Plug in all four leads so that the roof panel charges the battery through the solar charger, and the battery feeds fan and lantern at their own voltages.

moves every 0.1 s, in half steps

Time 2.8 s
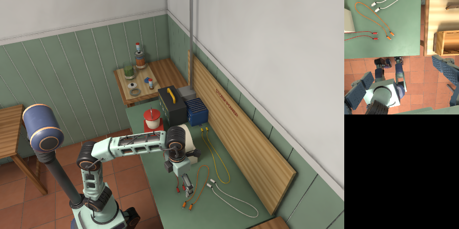C542 R494723393500600499553499415138e411681397

hold
B500501500
B501503500
B501507500
B502511500
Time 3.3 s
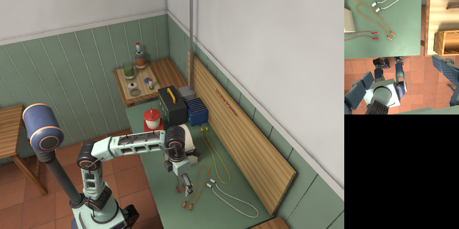C542 R494723394500600499553499415138e411681399

B502514500
B502517500
B503520500
B504523500
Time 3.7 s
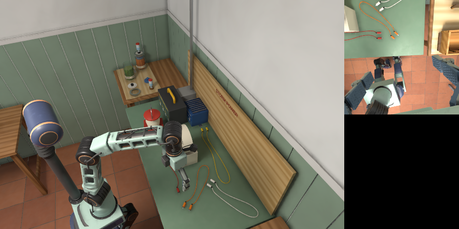C542 R491723400500600499553499415138e408681405

B504526500
B504528500
B505530500
B505532500
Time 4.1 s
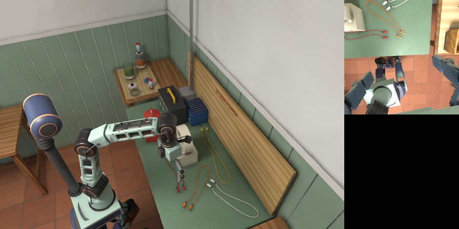C542 R486723412500600499553499415138e403681417

B505535500
B506537501
B506537501
B506537500
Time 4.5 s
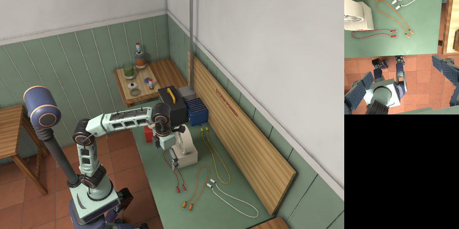C542 R480723427500600499553499415138e397681432

B506538500
B506539500
B506540500
B506539500
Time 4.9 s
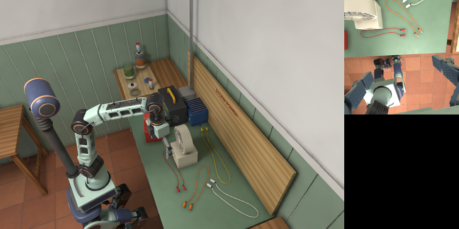C542 R473723443500600499553499415138e391681447

B506538500
B506537500
B506536500
B505534500
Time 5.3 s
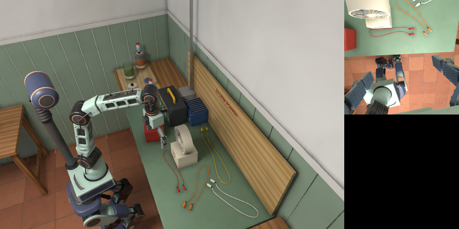C542 R467723458500600499553499415138e384681463

B505532500
B505530500
B505528500
B504525500
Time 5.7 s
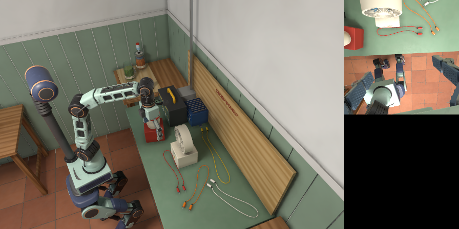C542 R462723470500600499553499415138e379681475

B503523500
B503520501
B503517500
B502513500
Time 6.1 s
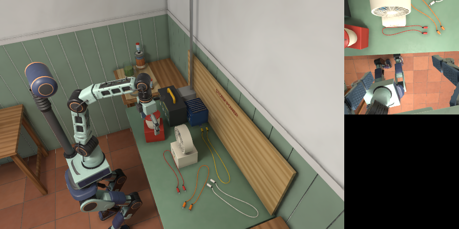C542 R459723478500600499553499415138e376681483

B501510500
B501506500
B501503500
hold
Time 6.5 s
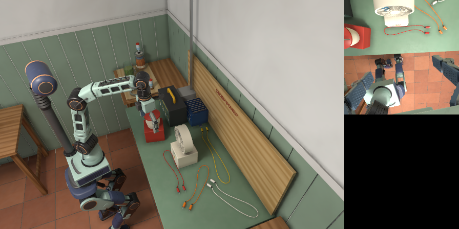C542 R457723482500600499553499415138e374681486

hold
hold
R500496500
R500486500e500486500
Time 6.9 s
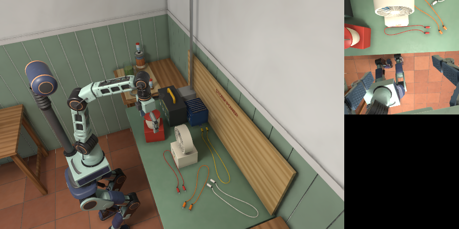C542 R457723482500600499553499415138e375681486

R500474500e500470500
R500462500e500460500
R500452500e502460500
R500448500e504460500
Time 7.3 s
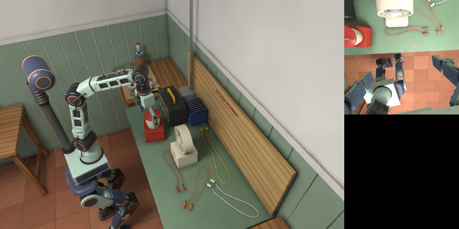C542 R457713482500600499553499415138e375673486

R500456500e502460500
R500460500e500460500
R500460500e500460500
R500460500e500460498
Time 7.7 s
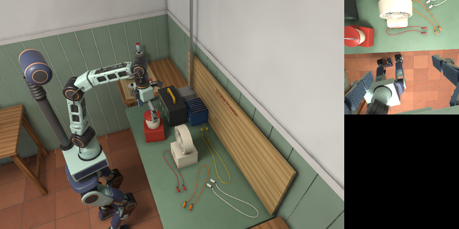C542 R457704482500600499553499415138e375665486

R500462500e498460500
R500462500e500460500
R500460500e500460500
R500462498e500460500
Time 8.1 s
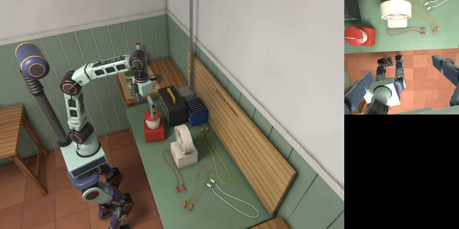C542 R457695482500600499553499415138e375656486

R500462500e500460500
R500460502e500460500
R500460500e500460500
R500462500e500460500
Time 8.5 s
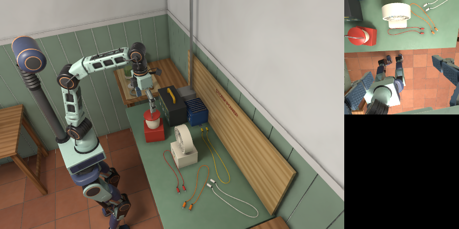C542 R457688482500600499553499415138e375647486

R500470500e496460502
R500480500e496468502
hold
hold
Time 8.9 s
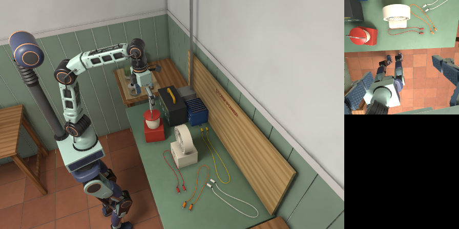C542 R457683482500600499553499415138e374641486

hold
hold
hold
R504514520500510502478
R508528543502520504460
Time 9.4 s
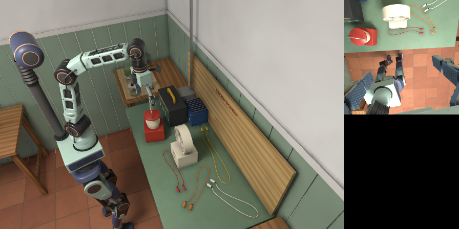C542 R457684482500600499552499415138e375641487

R512540565504528504460
R515546578504532504460
R514552586503536506460
R516556590506538505460
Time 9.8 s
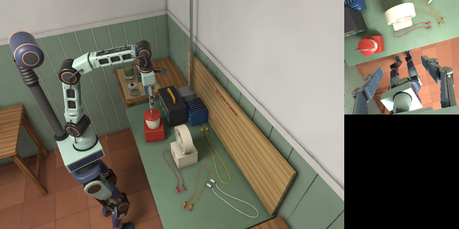C542 R460694499496600502528503404092e378642488

R518556592506538503460
R515556594504536502460
R517556596504536502467
R517556594506536503500
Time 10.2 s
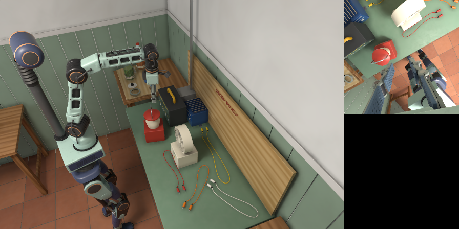C542 R464707520495600506501506400034e384644491

R516556592506534503500
R516556592506534501500
R517558594504536500500
R518558592504536500500
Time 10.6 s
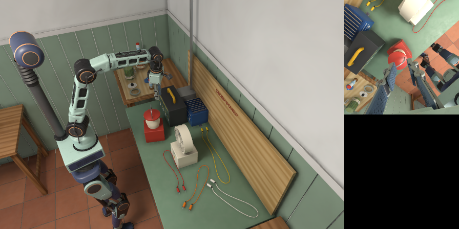C542 R468720540495599510475508404030e392647496

R518558592506534501500
R518556592506534499500
R518556592504536498500
R520556592504536498500e537526534
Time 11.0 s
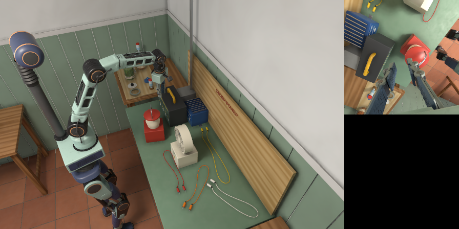C542 R471732560498599514451511414030e400651503

R520558592506536499500
R520558590506536499500
R520556590504536496500
R518556592504536496500
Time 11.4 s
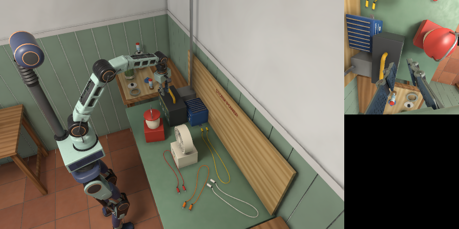C542 R475745580503599517429514430030e408659513

R517556594506538497500
R520556592506538497500
R520556588506536497500
R518552584507534495500
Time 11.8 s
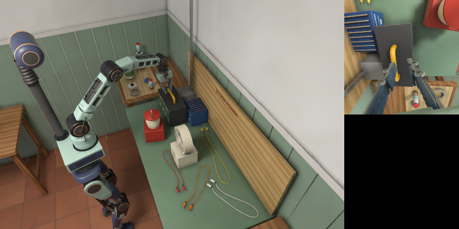C542 R479757601509598519413517453030e412669527

R516544570505528494500
R511532551505520494500
R508516525502512496500
R503502506502504498500
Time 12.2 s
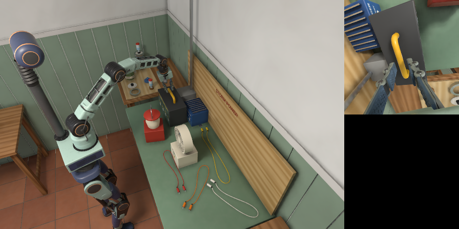C542 R481765612515597519407520468030e413676537

hold
hold
R504518502500500500508
R507538507500498500500
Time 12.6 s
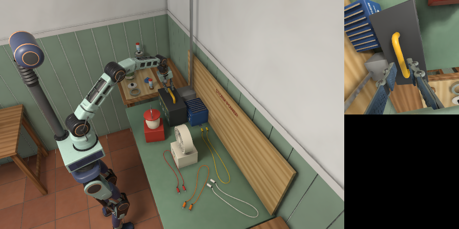C542 R481766613515597520407521468030e413676537

R509552509
R509552511
R505544509
R505534507
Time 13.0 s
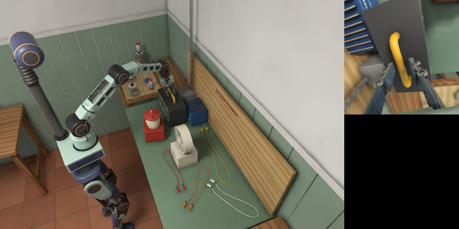C542 R483777615514597520408520467038e416683540

R504518504
hold
hold
R500500498500500500462
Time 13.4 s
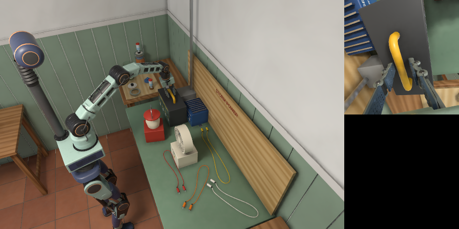C542 R483779615515597520408521467038e417684540

hold
R500500500
hold
hold
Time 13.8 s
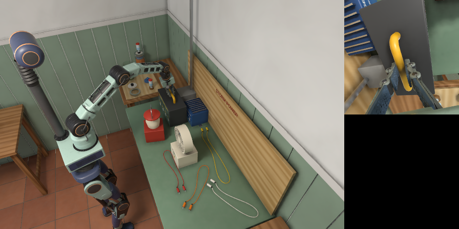C542 R484779615515597520408521467017e417684540

hold
hold
hold
R496494500
R494486499
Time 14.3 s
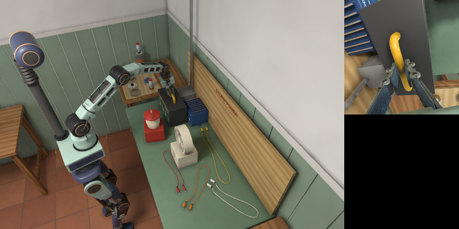C542 R484779615515597520408521467016e417684540

R494478499
R492468499
R490458497
R490450497
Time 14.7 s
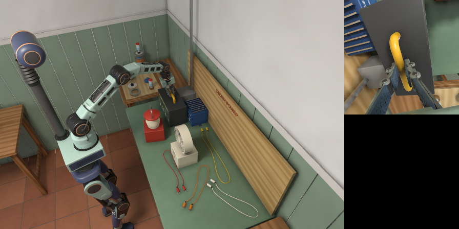C542 R484779615514597519408520467016e416683540

R490448497
hold
hold
R488444503
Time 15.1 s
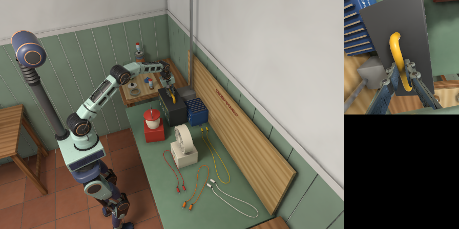C542 R484779615514597518408519467017e416684540

R485440509
R483436514
R482434518
R484436519
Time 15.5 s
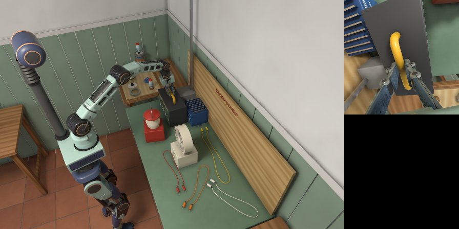C542 R483777615514598516407518467017e415684542

R484440519
hold
hold
R481450514
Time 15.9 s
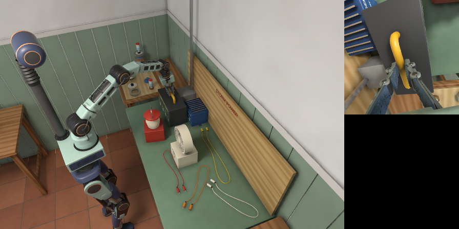C542 R483777615514598516407519467017e415684542

R473452512e492470483
R467456509
R463460507
R461464506
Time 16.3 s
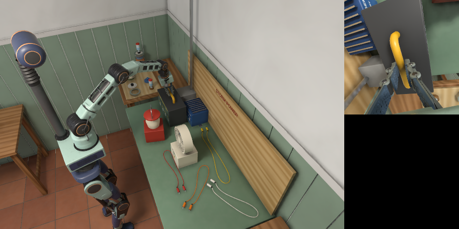C542 R482776615516597518408521468017e415681540

R461468506
R465470507
hold
hold
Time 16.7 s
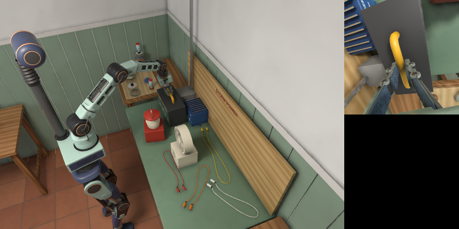C542 R481776615517597518408522468017e413679539

hold
R483480508
R493488507
R497492506
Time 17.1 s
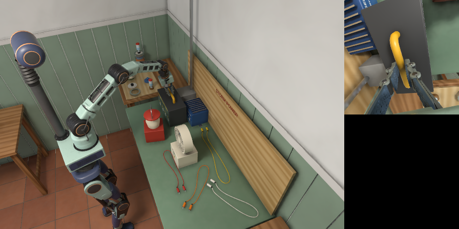C542 R483777615516597519408521468017e415681539

R494496501
R494498499
R500502500502498502521
hold
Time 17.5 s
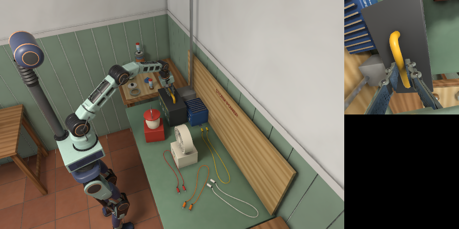C542 R483777615515597520408521467024e416683540

hold
R502498500500500500500
R500494498
R497474494
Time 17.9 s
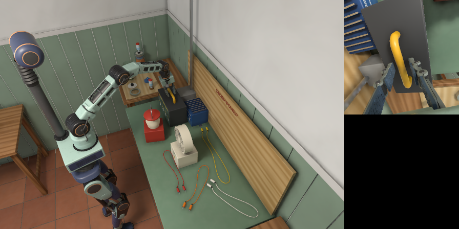C542 R483776615515597520408521467038e417683539

R491448489
R480426482498502500500
R466422477494504501492
R444438473487506505500
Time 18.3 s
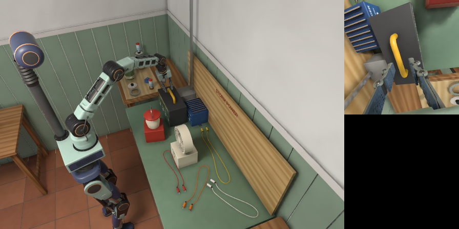C542 R477761611515597517407520468035e411674536

R425464467481510506500
R413496464475512506500
R409524461469514507500
R421552461467516507500
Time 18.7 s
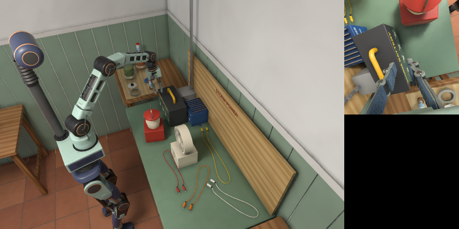C542 R459762603511599498404510475030e401666537

R435572462469514507500e491520535
R449588463471512505500e502534538
R465592467474512504500
R473598467476510504500
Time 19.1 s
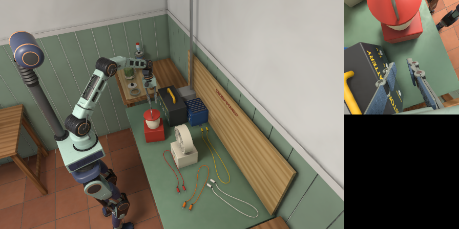C542 R450778596507597478402503482030e400673546

R483598468482508502500
R489598467486506501500
R491600465488504501500
R495598463490504501500
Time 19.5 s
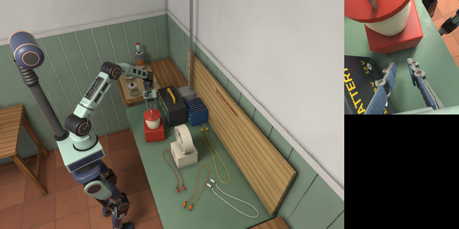C542 R447803587505594465401500487030e402684554

R500590462494504499500
R501572468e517530508
R500550474498500500500e516520501
R501526484
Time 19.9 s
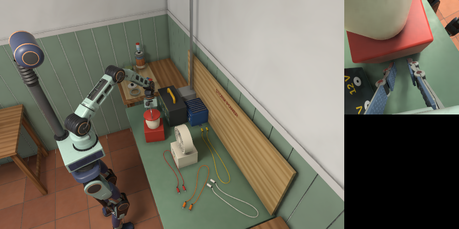C542 R447817581504592462401500488030e406692556

hold
hold
hold
hold
R500500500
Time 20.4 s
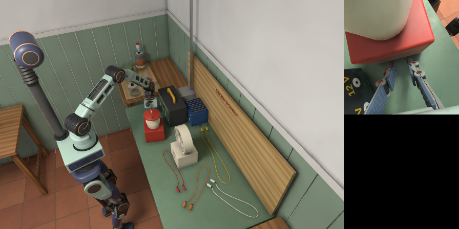C542 R447817581504593462401500488030e406692556

R501500494
R504500482
R504500476
R504500474
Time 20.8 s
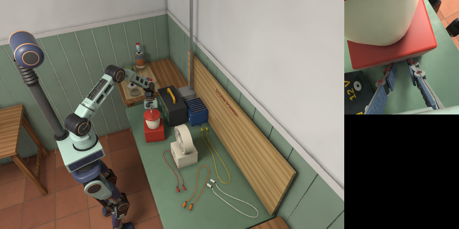C542 R448817578504593463401500488030e406691555

R505500468
R508500459
R509500451
R511500445
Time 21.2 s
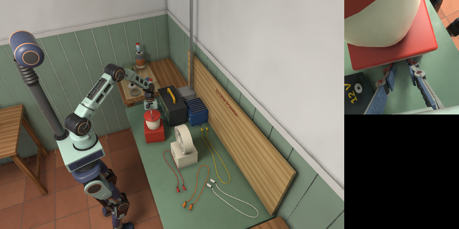C542 R448817576505594466401500487030e407688553

R511500441
R509500445
R506500452
hold
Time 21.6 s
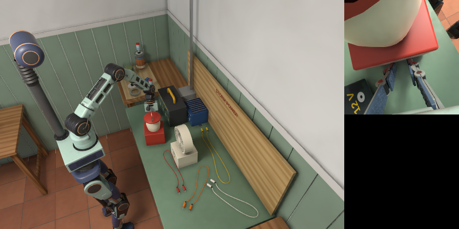C542 R449817571504594466401500488030e407686551

hold
hold
R504500476494502499500
R504502478
